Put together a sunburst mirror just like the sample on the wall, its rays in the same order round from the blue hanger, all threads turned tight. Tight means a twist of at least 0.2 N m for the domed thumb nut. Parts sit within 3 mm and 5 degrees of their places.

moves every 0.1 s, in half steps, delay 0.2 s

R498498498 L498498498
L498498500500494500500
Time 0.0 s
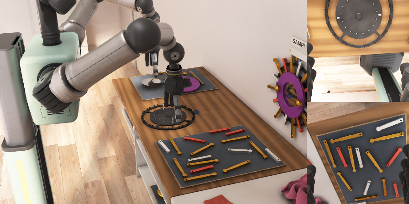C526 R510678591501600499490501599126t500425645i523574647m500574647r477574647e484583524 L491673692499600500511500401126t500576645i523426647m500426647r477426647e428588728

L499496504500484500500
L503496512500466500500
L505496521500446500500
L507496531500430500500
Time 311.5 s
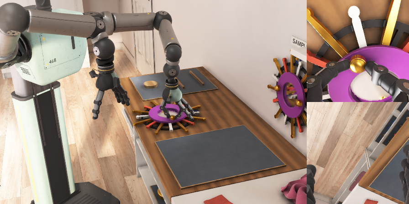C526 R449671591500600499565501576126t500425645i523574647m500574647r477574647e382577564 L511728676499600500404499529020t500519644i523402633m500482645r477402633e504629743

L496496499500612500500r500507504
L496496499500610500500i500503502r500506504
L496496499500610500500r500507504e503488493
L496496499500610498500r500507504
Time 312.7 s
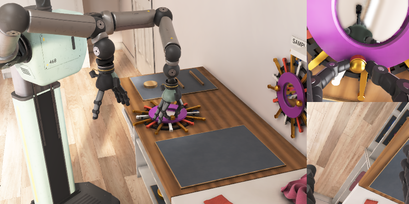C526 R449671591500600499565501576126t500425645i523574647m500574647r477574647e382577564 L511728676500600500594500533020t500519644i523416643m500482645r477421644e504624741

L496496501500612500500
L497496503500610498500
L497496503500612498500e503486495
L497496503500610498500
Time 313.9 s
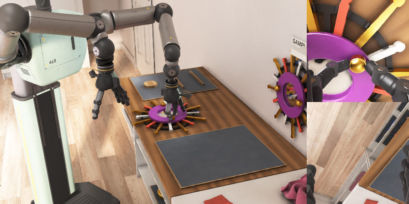C526 R449671591500600499565501576126t500425645i523574647m500574647r477574647e382577565 L511728676499600501444500417020t500519644i523416643m500482645r477422645e505619739

L500496500500566500500
L500496500500534500500
hold
hold
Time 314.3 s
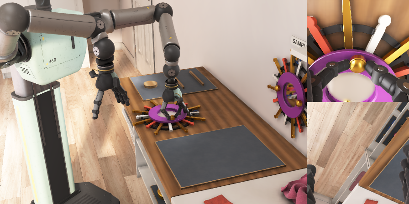C526 R449671591500600499565501576126t500425645i523574647m500574647r477574647e382576564 L511728676499600501405500470020t500520644i523416643m500482645r477422645e505618738

Lt500479491i500496498m500530485
Lt500493497i500499499m500511496
Lt500501500i500501500m500500501
Li500501501m500499500
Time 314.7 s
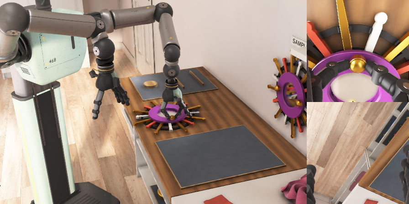C526 R449671591500600499565501576126t500425645i523574647m500574647r477574647e382576564 L511728676499600501403500475020t500520644i523415643m500482645r477422645e505618738

L498496500i500503502
Lt500500499m500499499
Lt500502500i500497498m500497500r500495498
Lt500506500i500491494m500493500r500489494
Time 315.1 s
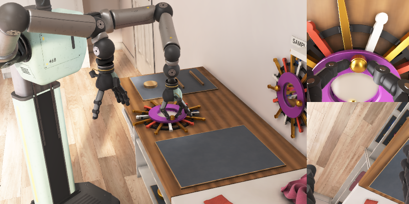C526 R449671592500600499565501576126t500425645i523574647m500574647r477574647e382576564 L512727676499600501403500474024t500522645i523415643m500481646r477422645e505618738

Lt500507500i500490494m500494501r500484491
Lt500505500i500490493r500484490
Lt500502500i500492494r500486491
L498496500m500499500r500491493
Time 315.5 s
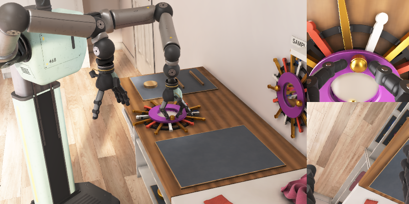C526 R449671591500600499565501576126t500425645i523574647m500574647r477574647e382576564 L512727676499600501403500474034t500527645i523410639m500475646r477413640e505618738

L498496500500498500500i500495496r500494495
L496494501500478500500i500496497
L496492501500452500500i500496497
L498494500500422500500i500496497
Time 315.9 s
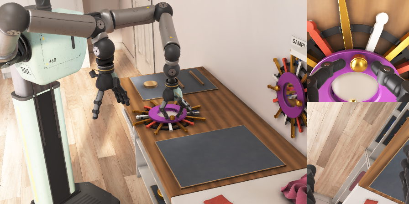C526 R449671591500600499565501576126t500425645i523574647m500574647r477574647e382576564 L512727676499600501403500474037t500529645i523405635m500474646r477400631e505618739

L498496500500400500500i500496496
L498498500500390500500i500496496e500508500
L496498501500390500500
L496496499500388500500
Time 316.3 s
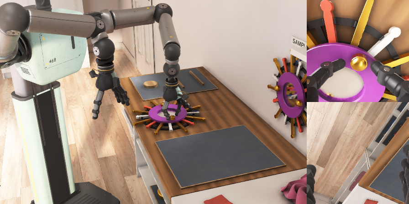C526 R449671591500600499565501576126t500425645i523574647m500574647r477574647e382576564 L512726676499600500424500435038t500529645i523401632m500473646r477398630e505620740

L496498501500388502500
L498498500500388502500e500504498
L498498500500390500500
L496496499502390500500
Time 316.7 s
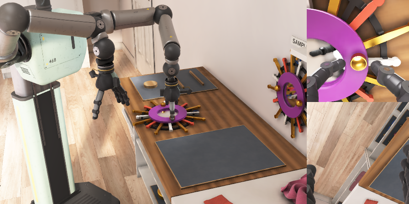C526 R449671591500600499565501576126t500425645i523574647m500574647r477574647e382576564 L511726676499600500507500400038t500529645i523398629m500473646r477398629e504622741

L496498499502388502500
L498498498500390500500
L496498501500388500500e502504500
L496498501500390502500
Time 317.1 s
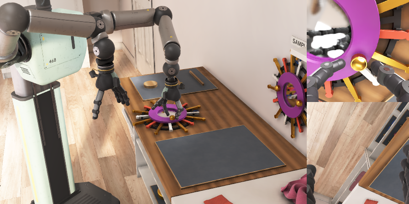C526 R449671591500600499565501576126t500425645i523574647m500574647r477574647e382576564 L511726676499600501578501438038t500529645i523398629m500473646r477398629e504624741

L498498498500388502500
L498498498500388500500
L498498498500388500500e503504493
L498496498500390502500
